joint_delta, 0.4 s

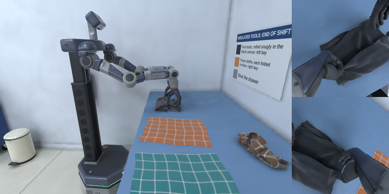R joints 2 67 -34 29 37 -84 16, 633 -96 882, -51 14 -85, 86 5 -51, 34, tips 15 22 124, 21 72 125, 4 72 125, -13 72 122, -27 74 109. L joints 3 64 -34 32 40 -92 18, 590 99 876, -64 -16 -75, -76 5 64, 0, tips 14 -45 122, 21 -57 125, 4 -53 125, -13 -50 121, -27 -52 109. Torso joints 602. Base. Camera 587 -1226 1282, -12 95 -30, 99 12 -4

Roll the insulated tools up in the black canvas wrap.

R563446454667485502537505t500498500i500502500m500502500r500502500l500502500 L500501500499500500500500t502487494i499511496m500503498r500500500l500499500 B500500500
